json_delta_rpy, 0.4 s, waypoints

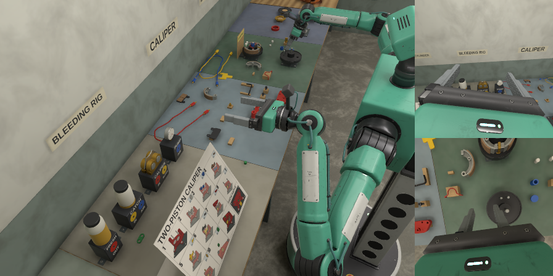R 629 -561 152, 35 7 -94, 18 -98 0, 44. L 444 437 500, 99 9 -7, 7 -97 -22, 110. Base. Camera 123 1072 1099, 40 -58 -71, -86 -51 -6

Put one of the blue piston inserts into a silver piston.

{"right": {"position": {"x": 21.4, "y": -165.5, "z": -8.6}, "rotation": {"roll": -0.2, "pitch": 0.5, "yaw": -15.7}}, "left": {"position": {"x": 0.0, "y": -0.3, "z": -0.2}}}
